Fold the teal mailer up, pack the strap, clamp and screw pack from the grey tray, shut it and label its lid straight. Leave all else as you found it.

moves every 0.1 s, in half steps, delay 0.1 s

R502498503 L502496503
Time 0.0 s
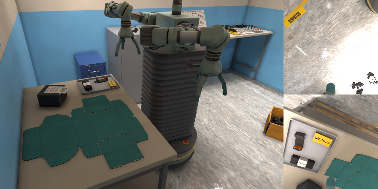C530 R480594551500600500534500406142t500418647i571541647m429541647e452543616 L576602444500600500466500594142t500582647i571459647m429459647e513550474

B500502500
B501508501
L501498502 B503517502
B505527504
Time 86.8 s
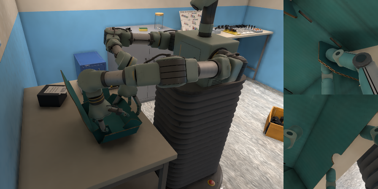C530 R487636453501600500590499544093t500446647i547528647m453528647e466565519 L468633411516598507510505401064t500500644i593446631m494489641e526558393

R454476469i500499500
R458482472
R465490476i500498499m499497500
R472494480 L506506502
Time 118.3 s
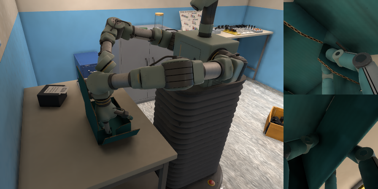C530 R455638465484597520455475586020t500472649i505506646m484509647e468553519 L471637412509599506512504401066t500500644i597447629m493490642e530558388

Ri499493498
Ri499494498
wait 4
R502500499509502505500
R502506499520504512500
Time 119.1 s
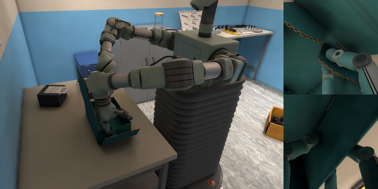C530 R455638465484597520456475586018t500471650i506506646m488507647e468553519 L471637412509599506512504401066t500500644i597447629m493490642e530558388

R502510499529504516500
R502512501533502517500
R502510501533500515500
R501510502531500515500
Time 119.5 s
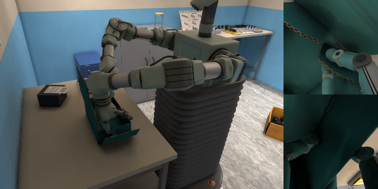C530 R455639466478592532460462583017t500471650i506505646m488507647e471552510 L471637412509599506512504401066t500500644i597447629m493490642e530558388

R501510502528498512500
R502510501522498510500m501499499
R502508501515498506500i500493499m501498499
Ri501492499m501496499
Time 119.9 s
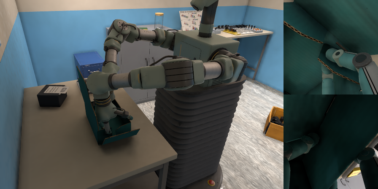C530 R454639466472584545463447576019t500471650i505508646m488508647e476553500 L471637412509599506512504401066t500500644i597447629m493490642e530558388

R504508501t500501500m500495499
Rm499493500
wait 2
Rt500490499m500499499
Rt500486499m501498499
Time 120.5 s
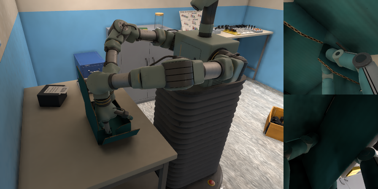C530 R454639467471584546463446576020t500470650i505508646m488507647e477553499 L471637412509599506512504401066t500500644i597447629m493490642e530558388

Rt500485498m501498498
Rt500487499
Rt500490501m501497499
Rt500494503m499497500
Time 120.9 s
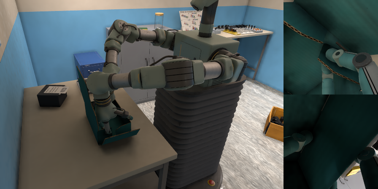C530 R454639467471583547464445575024t500461647i506507646m489507645e477553499 L471637412509599506512504401066t500500644i597447629m493490642e530558388

hold
hold
Rm498501502
hold
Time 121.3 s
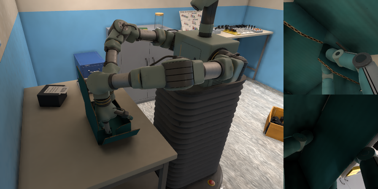C530 R454639467471584546464446576024t500462648i506507646m489506646e477553499 L471637412509599506513504401066t500500644i597447629m493490642e530558388

Rm498501502
Rm499499501
Rm500497500
Rm502495498
Rt500515501m503493496
Rt500514501m503493495
Rt500511501
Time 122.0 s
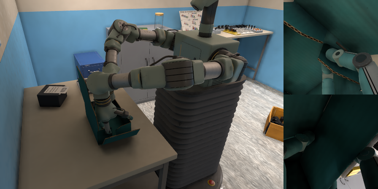C530 R454639467471584546464446576023t500464649i506507646m488507647e476553499 L471637412509599506513504401066t500500644i597447629m493490642e530558388

Ri500491498
Rt500507500m498497501
Rt500509499m496498503
Rt500510499i500490498m496498503
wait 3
R504504499499498498500
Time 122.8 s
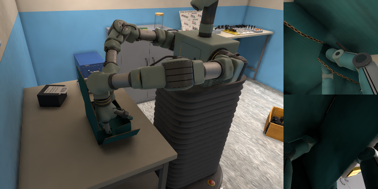C530 R454639466471584546463447576020t500470652i505508646m487508648e476553500 L471637412509599506513504401066t500500644i597447629m493490642e530558388

R504502499489500493500
R507502498480500488500
R507500496475500487500
R507500496471498484500t500509498m503500498
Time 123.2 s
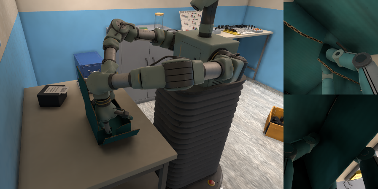C530 R455639466475589539462455580017t500473652i505506645m487506647e474552504 L471637412509599506512505401066t500500644i597447629m493490642e530558388

R505500497467498483500t500508499m504501497
R504498499463498482500t500507500i499493498m504502497
R504498501465498482500t500506500m501501500
R502502499t500506499i498492497m498500501
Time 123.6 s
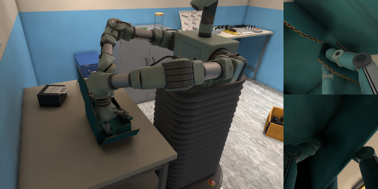C530 R455640465484597521458474587010t500481652i506506646m491508645e469553515 L471637412509599506512505401066t500500644i597447629m493490642e530558387

R502508499t500506499m497499502
R505512497502500501500
R505516495511500505500
R505520495516500509500
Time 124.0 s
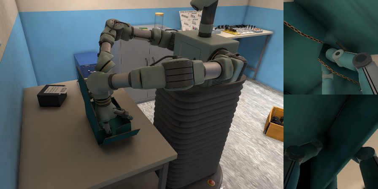C530 R455640465487598514457481588009t500484651i505506645m488508647e467555522 L471637412509599506513505401066t500500644i597447629m493490642e530558387

R505522497520500510500t500506499m500498500
R505520497522500510500t500508498
R504518499522500510500t500510497m501496499
R504518499t500512497m501494499
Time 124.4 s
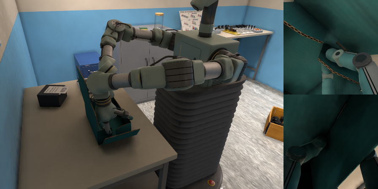C530 R455642465482595524458471586010t500484652i505508645m488509647e469555515 L471637412509599506513504401066t500500644i597447629m493490642e530558387

R504518499513498506500m500490498
Rm500486498
hold
hold
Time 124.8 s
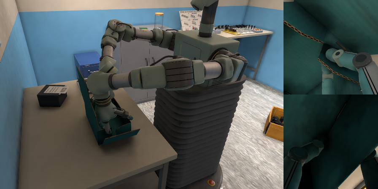C530 R455642465481595525458470586010t500485653i505509645m489509647e470555513 L471637412509599506513504401066t500500644i597447629m493490642e530558388

R503518503502500499500t500507498i500491498m500498500
R501516504489500493500
R500516506477500486500
R500514508472500482500
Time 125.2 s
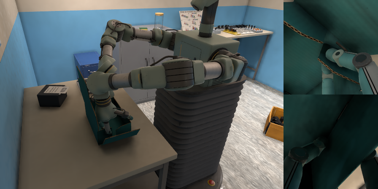C530 R455642464485597519457476587010t500486652i505509645m488510647e468556516 L471637412509599506513505401066t500500644i597447629m493490642e530558388

R497514510466502479500
R497512512463502476500t500503499
R497512512461500475500
R497512510463500476500
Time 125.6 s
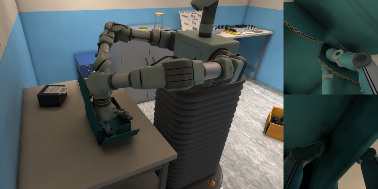C530 R455643465497600499456499590008t500487652i504508644m488509647e464560529 L471637412509599506513504401066t500500644i597447629m493490642e530558388

R500510508468498479500t500504499
R500510506476500483500t500506498
R501508504485500488500
Rt500507498i501494500
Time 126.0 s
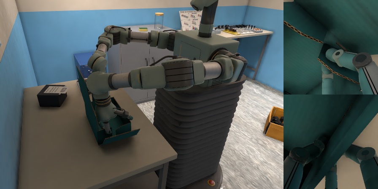C530 R455644465508598482457520588007t500486652i504507644m488508647e462567542 L471637412509599506513505401066t500500644i597447629m493490642e530558387

hold
hold
Lt500510505i499497499m498501498
Lt500513502i498495499m493496499
